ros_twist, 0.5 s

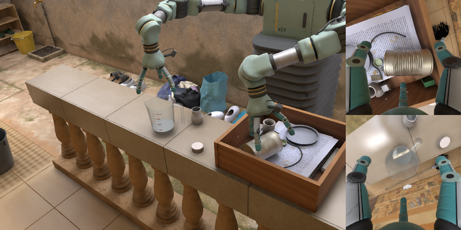R 619 -329 228, 1 1 -100, 82 57 1, 142, tips 0 -82 147, 71 41 147, -71 41 147. L 598 149 142, 13 32 -94, 98 12 18, 142, tips 0 79 147, 71 -41 147, -70 -40 147. Camera 1414 545 842, -59 -60 -55, -65 75 -12

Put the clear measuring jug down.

right_twist: {linear: {x: 0.000, y: 0.000, z: 0.000}, angular: {x: 0.00, y: 0.00, z: 0.00}}
right_gripper: {position: 0.142}
right_thumb: {thumb_x: 0.000, thumb_y: 0.000, thumb_z: 0.000}
right_index: {index_x: 0.000, index_y: 0.000, index_z: 0.000}
right_middle: {middle_x: 0.000, middle_y: 0.000, middle_z: 0.000}
left_twist: {linear: {x: -0.005, y: -0.014, z: 0.169}, angular: {x: 0.00, y: 0.00, z: 0.00}}
left_gripper: {position: 0.142}
left_thumb: {thumb_x: 0.000, thumb_y: 0.003, thumb_z: -0.001}
left_index: {index_x: 0.000, index_y: 0.000, index_z: 0.000}
left_middle: {middle_x: 0.000, middle_y: 0.000, middle_z: 0.000}
